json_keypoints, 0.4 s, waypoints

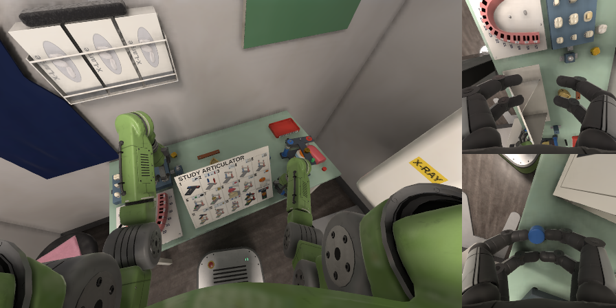R 417 -333 799, 0 0 -100, 78 62 0, 19, tips 18 -20 129, 18 15 129, -18 8 126, -18 -7 126. L 463 219 1065, 0 0 -100, 100 4 0, 49, tips 18 32 130, 18 -32 131, -18 -32 130, -18 32 131. Base. Head -7 56. Camera 104 -9 1665, 56 -7 -83, -12 -99 0
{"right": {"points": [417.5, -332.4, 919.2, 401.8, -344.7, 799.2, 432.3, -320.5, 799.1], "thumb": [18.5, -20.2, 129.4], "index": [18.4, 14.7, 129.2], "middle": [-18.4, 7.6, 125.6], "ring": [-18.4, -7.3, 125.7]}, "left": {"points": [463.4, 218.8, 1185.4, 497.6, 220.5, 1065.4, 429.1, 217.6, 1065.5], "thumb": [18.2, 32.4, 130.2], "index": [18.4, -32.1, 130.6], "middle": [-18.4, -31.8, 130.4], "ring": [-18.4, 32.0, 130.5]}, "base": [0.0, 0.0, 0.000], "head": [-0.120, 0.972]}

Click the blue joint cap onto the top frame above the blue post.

{"right": {"points": [414.7, -345.0, 956.7, 405.7, -353.0, 836.7, 422.8, -337.6, 836.6], "thumb": [18.5, -10.3, 125.9], "index": [18.4, 1.8, 124.6], "middle": [-18.4, 2.3, 124.4], "ring": [-18.4, -1.7, 124.4]}, "left": {"points": [463.2, 218.8, 1185.5, 497.6, 220.6, 1065.5, 429.1, 217.7, 1065.4], "index": [18.4, -32.2, 130.5], "middle": [-18.4, -31.8, 130.3], "ring": [-18.4, 31.7, 130.4]}, "base": [0.1, 0.0, 0.000]}
